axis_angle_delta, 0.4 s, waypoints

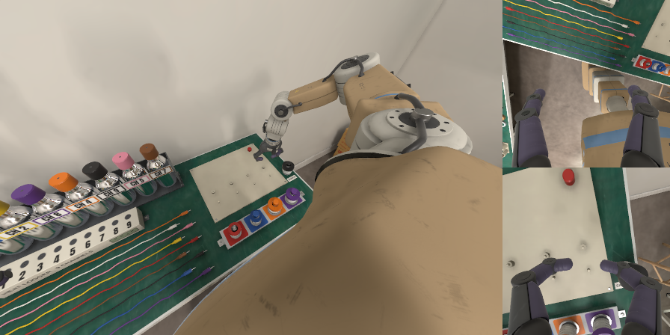R 358 -512 79, 19 -12 -97, -55 -84 -1, 38, tips 0 -27 130, 0 27 131. L 294 182 448, 0 0 -100, 0 -100 0, 126, tips 0 75 146, 0 -74 147. Base. Head -49 51. Camera 67 -60 665, 41 -48 -77, -76 -65 0

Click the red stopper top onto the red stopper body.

right position: 13.0 -4.3 -1.6; rotation: -0.49 -0.81 0.31 10.2; gripper: 3.8; thumb: 0.0 0.0 0.0; index: 0.0 0.0 0.0
left position: 0.0 0.0 0.0; rotation: -0.96 -0.29 -0.01 0.1
